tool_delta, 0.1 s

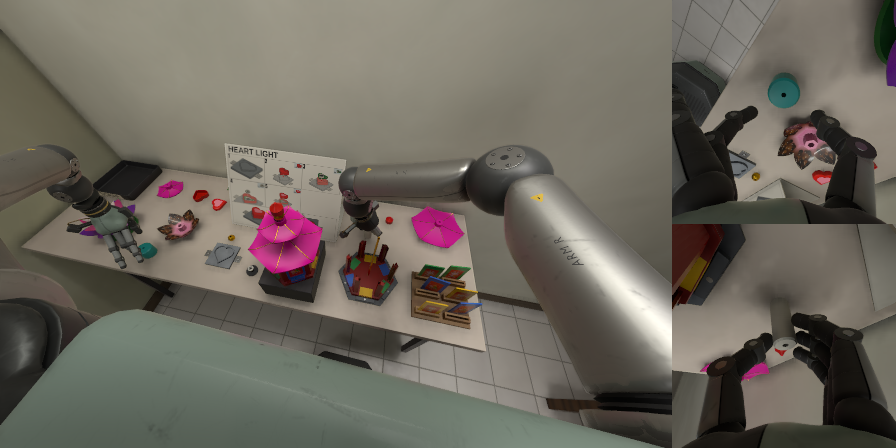R 120 649 467, 27 90 33, -66 -8 75, 24, tips 0 -21 145, 23 17 146, 0 20 147, -23 17 146. L -661 633 400, 1 100 -3, -42 3 91, 62, tips 0 41 145, 23 -103 129, 0 -39 147, -23 -103 129. Base. Head 13 53. Camera 1498, 0 81 59, 100 0 0

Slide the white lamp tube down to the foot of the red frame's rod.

R500500500500500500482t500526488i500488495m500484495r500488495 L500500500t500500500i500501500m500500500r500501500 B500500500
